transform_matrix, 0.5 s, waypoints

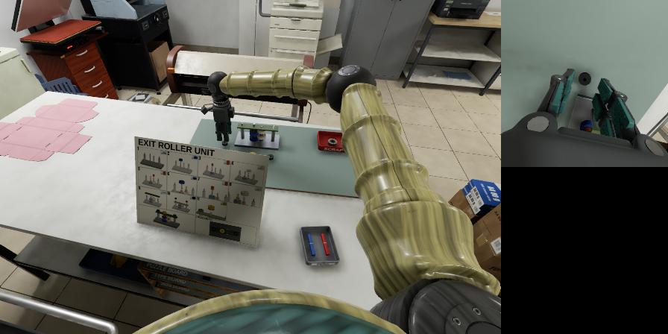R 935 -272 75, 0 0 -100, 84 -54 0, 43. Base. Head -24 46. Camera 124 -35 727, 64 -28 -72, -41 -91 0
matrix: 0.536 0.844 -0.004 0.935 0.844 -0.536 0.002 -0.272 0.000 -0.004 -1.000 0.075; gripper: 0.043
base: 0.000 0.000 0.000
head: -0.422 0.799

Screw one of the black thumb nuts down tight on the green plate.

matrix: 0.535 0.845 0.000 0.936 0.845 -0.535 0.002 -0.272 0.001 -0.001 -1.000 0.031
head: -0.420 0.798
